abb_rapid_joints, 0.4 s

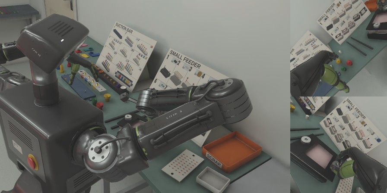R joints 125 36 -123 137 57 -62 100, 395 -91 906, 6 1 -100, 98 20 6, 12, tips 32 35 122, 24 67 126, 5 56 123, -10 42 56, -22 41 51. L joints 67 92 -51 126 93 -66 11, 383 330 962, 1 0 -100, -91 42 0, 96, tips 15 12 123, 21 -106 124, 4 -106 125, -13 -107 122, -28 -104 102. Torso joints 320. Base. Camera -315 -624 1563, 66 56 -50, 67 -74 5
T_ROB_R: MoveAbsJ [125.4,35.9,-123.1,137.1,57.1,-62.4,100.1], vmax, fine, tool0;
T_ROB_R: g_MoveTo 11.9;
T_ROB_R: Set_thumb [31.5,34.5,121.9];
T_ROB_R: Set_index [24.2,66.8,125.8];
T_ROB_R: Set_middle [4.6,56.1,122.6];
T_ROB_R: Set_ring [-10.0,42.1,55.8];
T_ROB_R: Set_little [-21.8,41.5,50.9];
T_ROB_L: MoveAbsJ [67.1,91.8,-50.5,125.8,93.3,-66.3,11.1], vmax, fine, tool0;
T_ROB_L: g_MoveTo 96.0;
T_ROB_L: Set_thumb [15.1,12.0,123.1];
T_ROB_L: Set_index [21.1,-105.7,124.2];
T_ROB_L: Set_middle [4.0,-106.2,125.3];
T_ROB_L: Set_ring [-12.5,-106.9,121.5];
T_ROB_L: Set_little [-28.1,-104.4,102.2];
Set_torso [319.6];
Set_base [0.0,0.0,0.0];

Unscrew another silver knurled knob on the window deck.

T_ROB_R: MoveAbsJ [125.2,35.3,-122.8,136.5,57.9,-62.1,100.3], vmax, fine, tool0;
T_ROB_R: g_MoveTo 2.7;
T_ROB_R: Set_thumb [14.0,51.8,115.9];
T_ROB_R: Set_index [22.3,51.4,121.2];
T_ROB_R: Set_middle [5.5,54.7,120.9];
T_ROB_R: Set_ring [-10.0,43.0,55.3];
T_ROB_R: Set_little [-21.1,40.8,51.5];
T_ROB_L: MoveAbsJ [67.1,91.6,-50.5,125.8,93.2,-66.5,11.3], vmax, fine, tool0;
Set_base [-0.1,0.4,0.1];
